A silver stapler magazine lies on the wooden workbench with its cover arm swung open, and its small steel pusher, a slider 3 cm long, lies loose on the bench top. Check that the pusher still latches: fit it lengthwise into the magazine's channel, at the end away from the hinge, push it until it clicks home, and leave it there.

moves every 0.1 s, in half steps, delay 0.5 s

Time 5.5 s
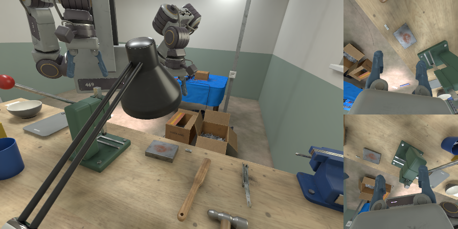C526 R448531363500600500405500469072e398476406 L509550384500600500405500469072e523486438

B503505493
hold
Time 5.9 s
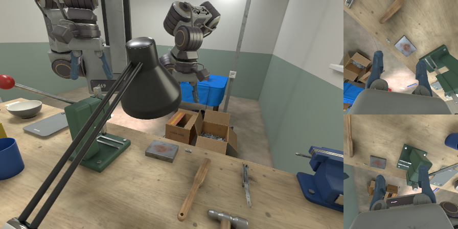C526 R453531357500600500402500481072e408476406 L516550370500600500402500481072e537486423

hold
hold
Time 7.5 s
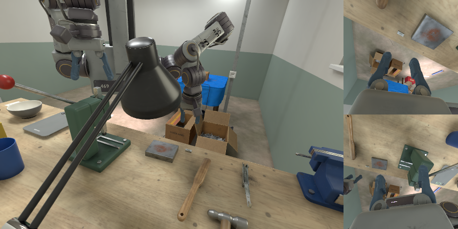C526 R453531356500600500401500484072e410476406 L526578388507597523402502519040e548494417

L500544487
L501534489
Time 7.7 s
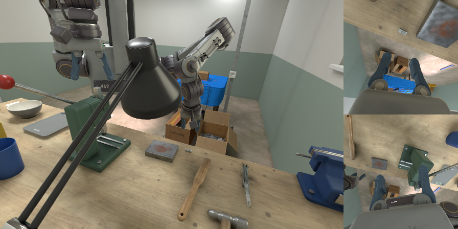C526 R453531356500600500401500484072e410476406 L528589392511595530405502530040e548499411

L502522493
hold
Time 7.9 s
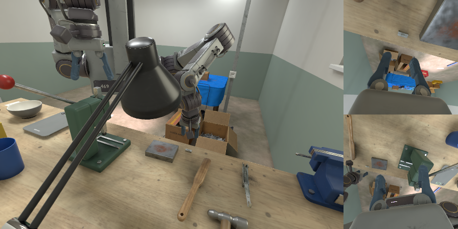C526 R453531356500600500401500484072e411476407 L529597393513593534407500537040e546504405

hold
L499500498
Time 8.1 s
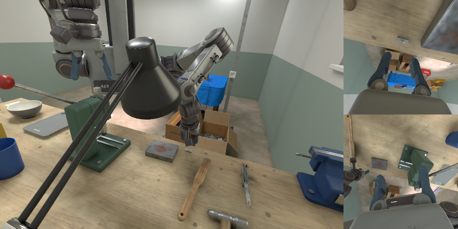C526 R453531356500600500401500484072e411476407 L529602392514593535408500539040e545507401

hold
hold
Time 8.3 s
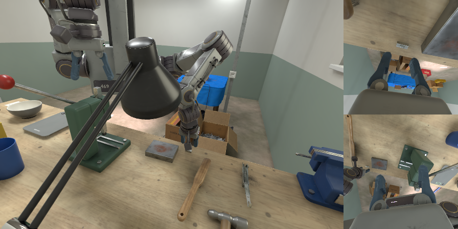C526 R453531356500600500401500484072e411476407 L529606391514593535408500539040e544509400

hold
L500508503
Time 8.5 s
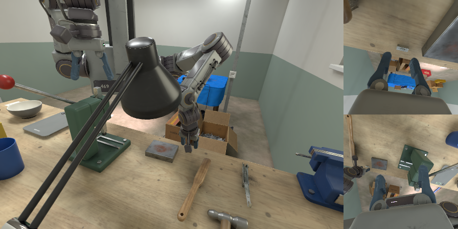C526 R453531356500600500401500484072e410476406 L529607391514593535408500539040e544510399

L500516503
L499526506
L501530504
L500530503
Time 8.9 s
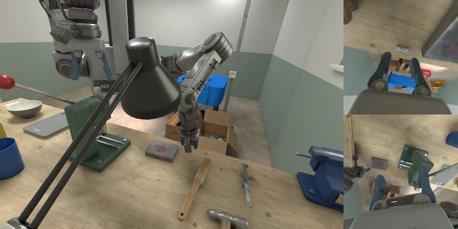C526 R453531356500600500401500484072e410476406 L529607391514593534408500539040e544510399

L501526502
L500518500
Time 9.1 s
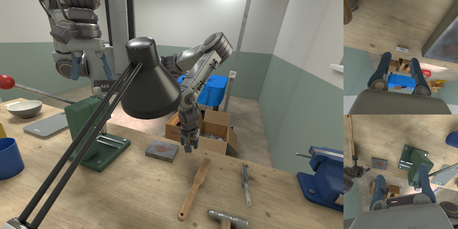C526 R453531356500600500401500484072e410476406 L529607391514593534408500539040e544510399

L500510500
hold
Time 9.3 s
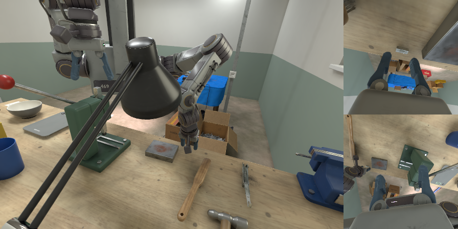C526 R453531356500600500401500484072e410476406 L529609391514593534408500539040e544512398

hold
L500500500500500500484
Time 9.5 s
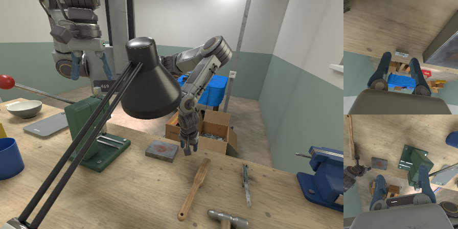C526 R453531356500600500401500484072e410476406 L529612391514593535408500539040e544513397

hold
hold
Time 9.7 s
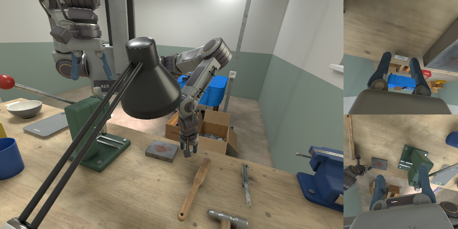C526 R453531356500600500401500484072e410476406 L529614391514593535408500539040e543515396

hold
hold
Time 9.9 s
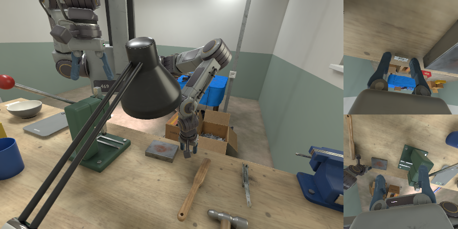C526 R453531356500600500401500484072e410476406 L529614391514593534408500539040e543515396

hold
hold
L500500500500500500496
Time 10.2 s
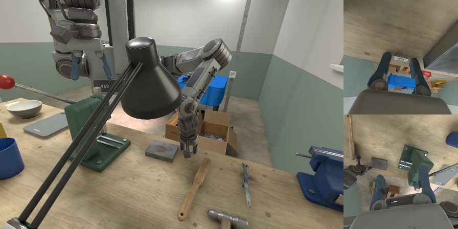C526 R453531356500600500401500484072e410476406 L529614391514593534408500539038e543515396

hold
hold
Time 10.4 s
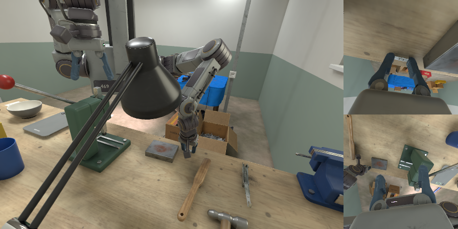C526 R453531356500600500401500484072e410476406 L529614391514593535408500539027e543515396

hold
hold
L503480498
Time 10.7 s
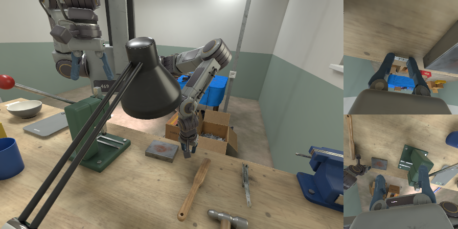C526 R453531356500600500401500484072e410476406 L529614391514593535408500539027e543515396

L509458495500496500500
L526434487500476500500
L545424480500452500500e536464548
L566424468502430499500e545476554
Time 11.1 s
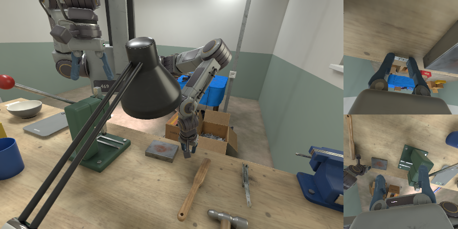C526 R453531356500600500401500484072e410476406 L529614391514593535408500539027e543515396

L582430458502416499500
L592444452500408500500
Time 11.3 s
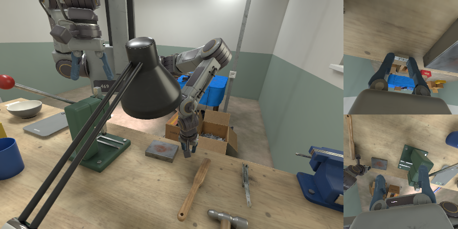C526 R453531356500600500401500484072e410476406 L529613391514593534408500539027e543515396

L601454451500404500500
L606466447500404500500
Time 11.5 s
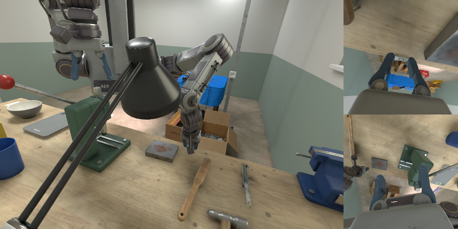C526 R453531356500600500401500484072e410476406 L531607390512593535406500533027e545511399

L609472444500404500500
L611480443502404499500
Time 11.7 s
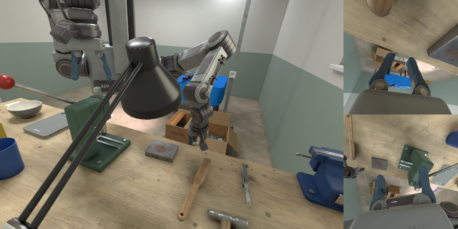C526 R453531356500600500401500484072e410476406 L537601387505593537401500513027e548508404

L612486445500404497500
L606492447500412497500
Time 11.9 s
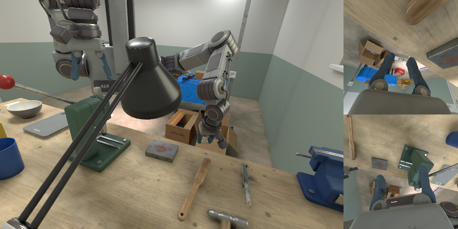C526 R453531356500600500401500484072e410476406 L544596383495593537401500486027e551508407

L596498450498422497500
L576506460498440497500
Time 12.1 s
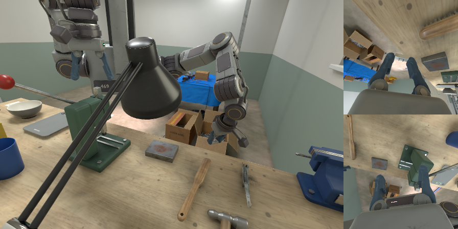C526 R453531356500600500401500484072e410476406 L553593379484593535408499460027e553509408

L556512471499458498500
L536522484499476498500
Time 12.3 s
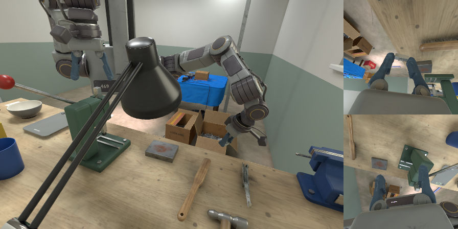C526 R453531356500600500401500484072e410476406 L562591375475592530423500437027e553512406

L522526493
L512528498
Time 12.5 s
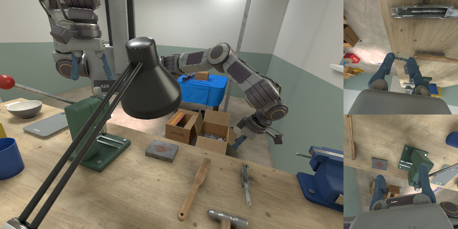C526 R453531356500600500401500484072e410476406 L571591370469592523441500419027e551518402

L507524499
hold
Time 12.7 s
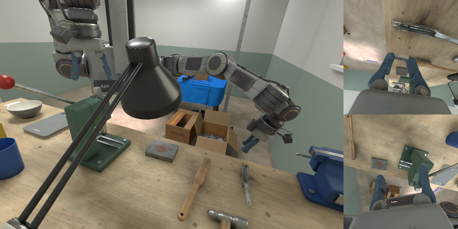C526 R453531356500600500401500484072e410476407 L577591367466593517456500410027e550524399

L503508500
hold
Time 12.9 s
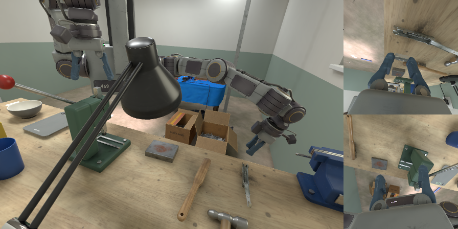C526 R453531356500600500401500484072e410476406 L580593366465593515462500408027e550529398

hold
hold
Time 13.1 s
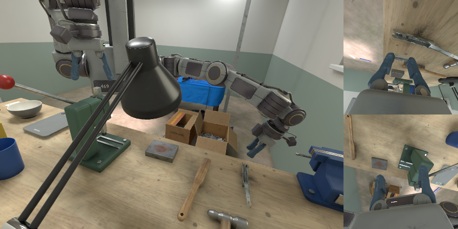C526 R453531356500600500401500484072e410476406 L581595366465593514462500407027e551532398

L494520499
L492540499
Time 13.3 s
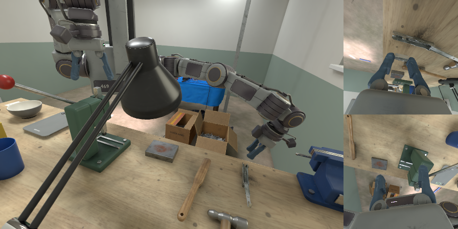C526 R453531356500600500401500484072e410476406 L581596366465593514463500407027e551533398

L492558499e496544495
L494564499e496550498
L497560500
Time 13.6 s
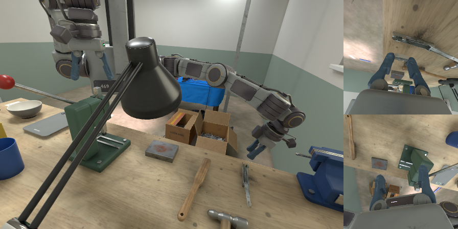C526 R453531356500600500401500484072e410476406 L581596366465593514463500407027e551533398

L500550500
L500534500
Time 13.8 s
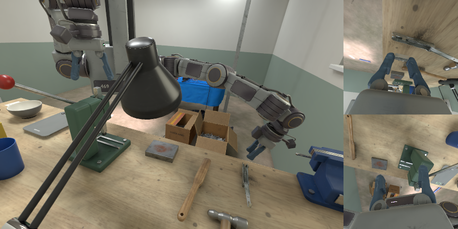C526 R453531356500600500401500484072e410476406 L581598366465593514462500407027e551533398

L502522499
L501510502
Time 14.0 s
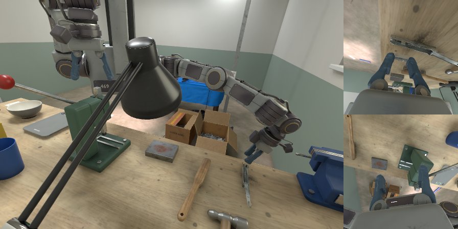C526 R453531356500600500401500484072e410476406 L580603366465593514462500407027e551536398

L502504503500500500510
L501502504500500500506
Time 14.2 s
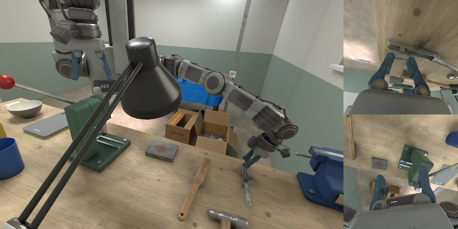C526 R453531356500600500401500484072e410476406 L580608366465593514462500407027e550541398

hold
hold
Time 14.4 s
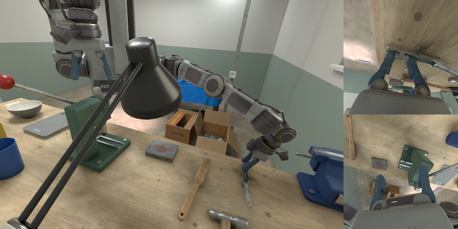C526 R453531356500600500401500484072e410476406 L580611366465593514463500407027e550543398

hold
L500494500
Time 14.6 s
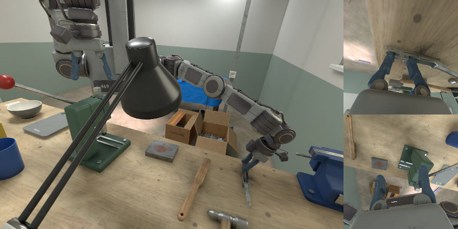C526 R453531356500600500401500484072e410476406 L580611366466593514463500407027e550544398

L500488497
L500488497
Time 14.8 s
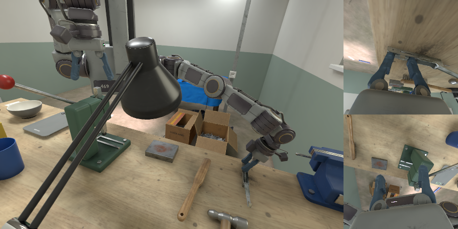C526 R453531356500600500401500484072e410476406 L580612366465593514463500407032e551544398

hold
hold
hold
